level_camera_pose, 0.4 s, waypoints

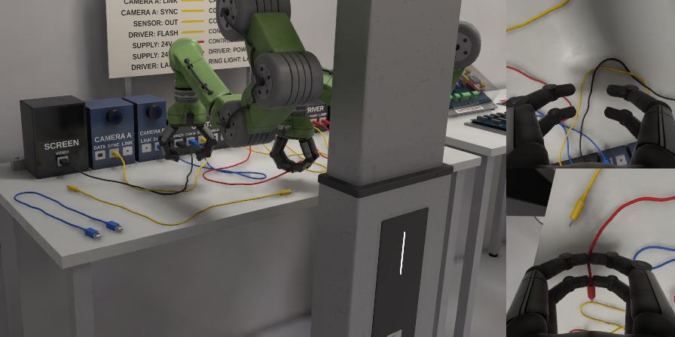R 115 513 1600, 0 100 0, -88 0 47, 0, tips 19 -9 131, 18 5 131, -18 8 130, -18 -9 130. L -151 475 1555, 0 100 0, -99 1 -17, 40, tips 19 28 131, 18 -28 131, -18 -29 131, -18 29 131. Base. Camera 551, 1 30 95, 100 -2 0
R529628650500600500412500547000t500500500i500500500m500500500r500500500 L462619639500600500401501483040t500500500i500500500m500500500r500500500 B500500500

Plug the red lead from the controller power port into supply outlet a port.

R530618663500600500404500529000t500506497i500492495m500494497r500508496 L462619639500600500401500483041
